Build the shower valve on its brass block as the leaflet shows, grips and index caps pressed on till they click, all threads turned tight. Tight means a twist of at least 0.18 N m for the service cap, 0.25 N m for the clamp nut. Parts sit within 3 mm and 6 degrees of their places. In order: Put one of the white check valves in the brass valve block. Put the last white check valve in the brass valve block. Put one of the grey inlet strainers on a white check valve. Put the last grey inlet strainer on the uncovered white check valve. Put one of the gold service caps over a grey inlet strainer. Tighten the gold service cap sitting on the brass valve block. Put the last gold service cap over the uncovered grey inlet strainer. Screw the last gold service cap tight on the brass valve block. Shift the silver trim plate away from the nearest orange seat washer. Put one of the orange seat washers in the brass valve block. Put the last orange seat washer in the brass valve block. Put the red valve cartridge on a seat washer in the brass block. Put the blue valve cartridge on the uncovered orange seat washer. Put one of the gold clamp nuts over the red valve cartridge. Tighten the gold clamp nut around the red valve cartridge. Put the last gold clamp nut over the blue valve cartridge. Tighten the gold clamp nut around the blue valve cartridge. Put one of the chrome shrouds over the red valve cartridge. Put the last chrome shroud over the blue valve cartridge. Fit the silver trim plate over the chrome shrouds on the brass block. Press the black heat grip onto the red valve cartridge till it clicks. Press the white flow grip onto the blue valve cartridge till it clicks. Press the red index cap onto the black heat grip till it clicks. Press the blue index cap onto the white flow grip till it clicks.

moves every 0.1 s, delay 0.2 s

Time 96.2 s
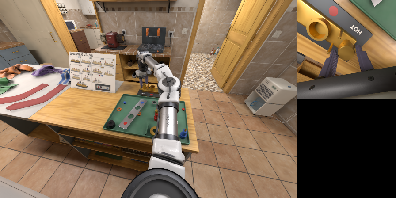C542 R491613420500600500421500439040e521561335

R500501500500465499500
R500501499499449499500
R500501500499444499500
R500500500500443499500
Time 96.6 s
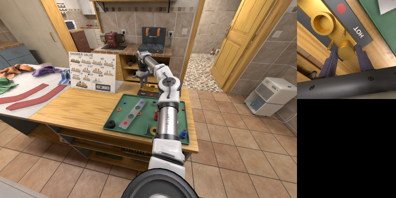C542 R491613420500600500445500417040e521561335

R500499500500443499500
R500499500500443499500
R500500500499443499500
R500500500499443499500
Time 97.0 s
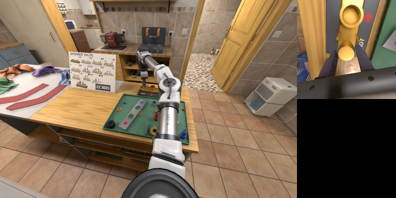C542 R491613420500600500524500403040e522562335

R500500500500443499500
R500500500500443500500
R500500500500443499500
R500501500500443499500
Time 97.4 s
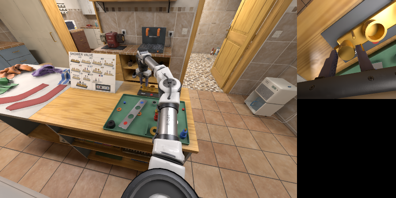C542 R491613420500600500588500453040e521563335

R500501500500443499500
R500500500499443499500
R500500500499443499500
R500500500500443499500
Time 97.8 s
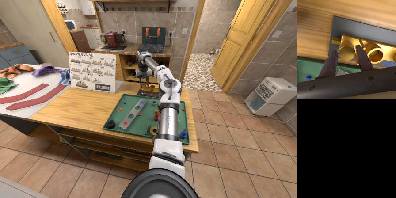C542 R491613420500600500594500534040e522563335

R500500500500443499500
R500499500499443499500
R500500500499444499500
R500500500500444500500
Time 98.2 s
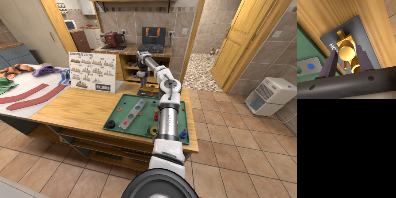C542 R491613420500600500538500592040e522564335

R500500500500443500500
R500500500500443499500
R500500500499443499500
R500500500499443499500
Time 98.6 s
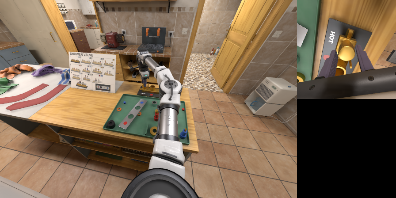C542 R491613420500600500458500591040e522564335

R500500500500443499500
R500500500500443499500
R501500500500443499500
R500500500500455499500
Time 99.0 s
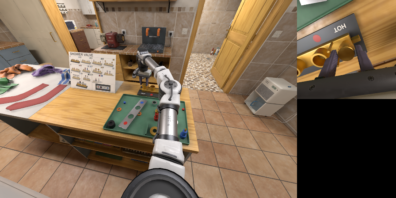C542 R491613420500600500404500530040e522565335

R500500500500478500500
R499500500500494500500
hold
hold
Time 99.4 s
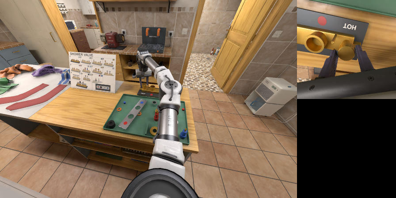C542 R491613420500600500402500479040e522565335

hold
hold
R501501500
hold
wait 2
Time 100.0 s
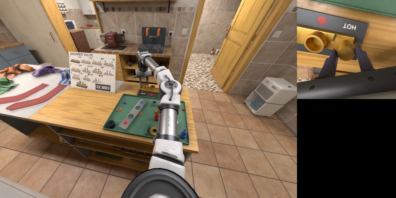C542 R491613420500600500402500479040e522565335

R500500500500500500460
hold
hold
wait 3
R500500500500512500500
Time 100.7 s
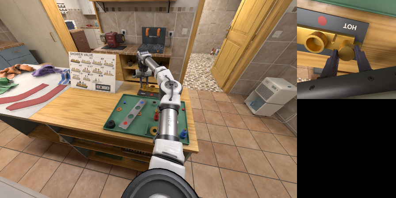C542 R491613420500600500402500479035e522565335

R500500500500535500500
R499500500500551501500
R499500500500556501500
R499500500500557502500
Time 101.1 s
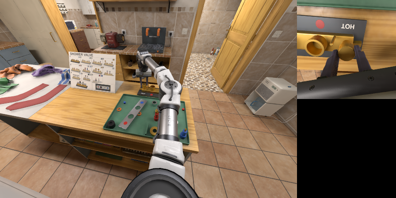C542 R491613420500600500400500501034e522565335

R499500500501557502500
R499500500501557501500
R499500500501557501500
R499500501501556502500
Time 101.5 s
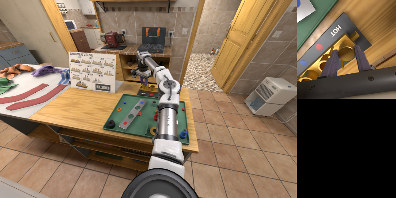C542 R491613420501600499433501575034e521565335

R499500501502556502500
R500500501502557501500
R500500501501557501500
R500500501501557501500
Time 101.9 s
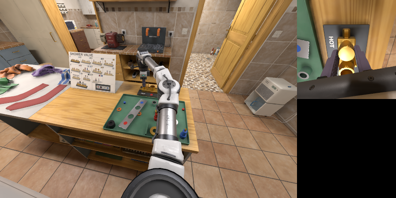C542 R491614420500600499510501600034e521564335

R500500501501557500500
R500500501501557500500
R500500501501557500500
R500500501501557501500
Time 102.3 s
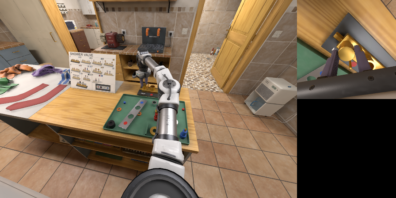C542 R491614420500600499580501560034e521564335

R500500501501557501500
R500500501501557501500
R500500500501557501500
R500500500501557501500
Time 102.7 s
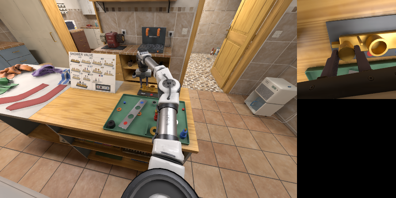C542 R491614420500600500598500481034e521563335

R500500500501557501500
R500500500501557502500
R500500500501557502500
R500500500501557501500
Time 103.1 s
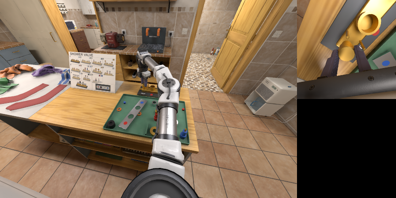C542 R491614420501600499552499414034e521563335

R500500500501557501500
R500500500501557501500
R500500500501557500500
R500500500501544500500
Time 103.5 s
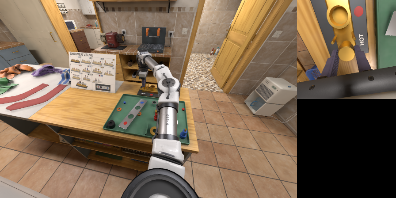C542 R491614420500600499471499404034e521562335

R500500500501522500500e503502500
hold
hold
hold
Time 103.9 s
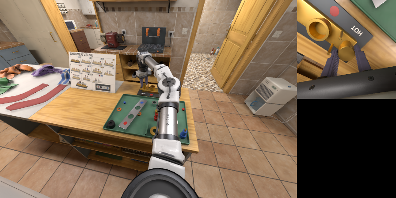C542 R491614420500600500422499438034e521562335

R500500500500500500510
R500500500500500500506
hold
hold
R500500501501489499500
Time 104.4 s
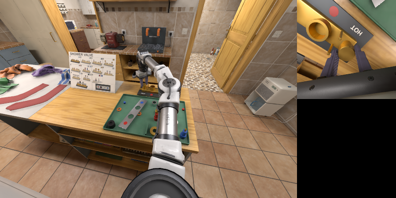C542 R491614420500600499422499438043e521562335

R500500501500470499500
R500500500500455499500
R500500500500450500500
R500500500500449500500
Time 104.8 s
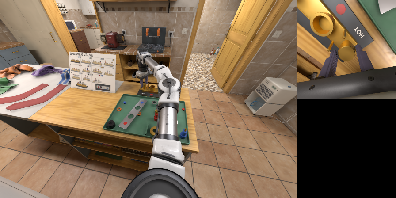C542 R491614420500600500442500419040e521562335

R500500500500450499500
R500500500500450499500
R500500500499449499500
R500500500499449499500
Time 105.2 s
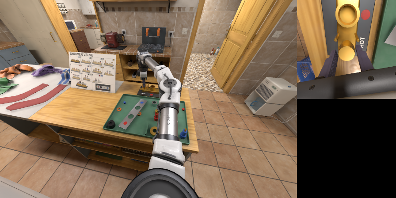C542 R491614420500600500512500401040e522563335

R500500500500450499500
R500500500500450499500
R500500500500449499500
R499501500500449500500
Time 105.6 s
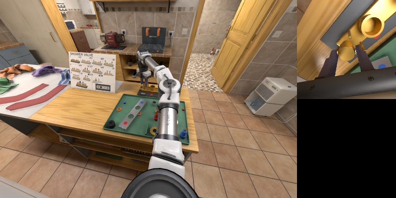C542 R491614420500600500576500435040e521563335

R500500500500450500500
R500500500500461499500
R500500500500480499500
hold
